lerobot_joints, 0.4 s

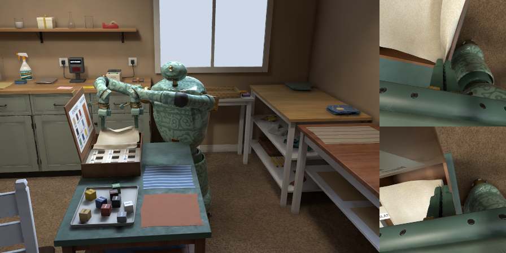R joints 143 51 -117 102 -110 105 -107, 561 -299 129, 7 -10 -99, -87 -50 -1, 3. L joints 125 -8 -89 81 142 -111 66, 460 -119 130, 1 0 -100, -87 -50 -1, 2. Torso joints 143. Base. Camera 2140 1004 834, -86 -39 -33, -42 91 1
{"right_j1.pos": 142.6, "right_j2.pos": 50.5, "right_j3.pos": -117.1, "right_j4.pos": 102.1, "right_j5.pos": -109.9, "right_j6.pos": 105.4, "right_j7.pos": -107.0, "right_grip.pos": 2, "left_j1.pos": 125.4, "left_j2.pos": -8.2, "left_j3.pos": -88.9, "left_j4.pos": 81.2, "left_j5.pos": 142.0, "left_j6.pos": -111.4, "left_j7.pos": 66.0, "left_grip.pos": 2, "t1.pos": 143.4, "forward.pos": 0.0, "left.pos": 0.0, "turn_left.pos": 0.0}

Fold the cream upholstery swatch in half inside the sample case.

{"right_j1.pos": 142.8, "right_j2.pos": 51.1, "right_j3.pos": -117.3, "right_j4.pos": 102.8, "right_j5.pos": -110.0, "right_j6.pos": 105.5, "right_j7.pos": -107.0, "right_grip.pos": 2, "left_j1.pos": 125.5, "left_j2.pos": -8.7, "left_j3.pos": -89.0, "left_j4.pos": 81.1, "left_j5.pos": 142.6, "left_j6.pos": -111.4, "left_j7.pos": 66.3, "left_grip.pos": 0, "t1.pos": 143.4, "forward.pos": 0.0, "left.pos": 0.1, "turn_left.pos": 0.0}
